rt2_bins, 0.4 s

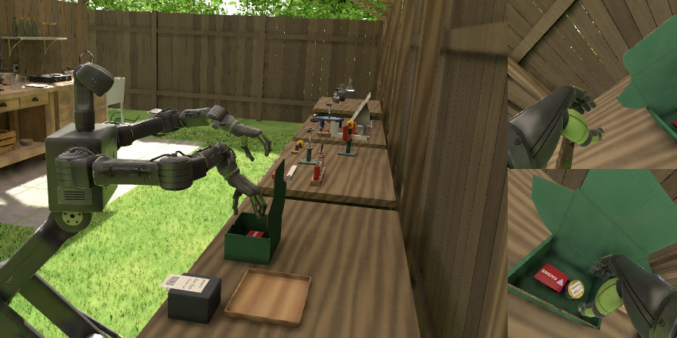R 564 -78 941, -1 -1 -100, 95 -30 -1, 66, tips 15 7 124, 21 87 126, 4 87 126, -13 87 122, -28 89 109. L 618 178 1081, 40 -13 -91, -87 28 -42, 44, tips 15 -17 124, 21 -76 125, 4 -76 125, -12 -77 122, -27 -79 109. Base. Camera 432 -1677 1514, 9 96 -25, 100 -8 5

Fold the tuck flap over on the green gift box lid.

0 129 127 127 128 128 128 81 128 128 128 128 128 128 128 128 128 128 128 128 128 128 128 129 126 128 128 128 128 138 128 128 128 128 128 128 128 128 128 128 128 128 128 128 128 125 133 124
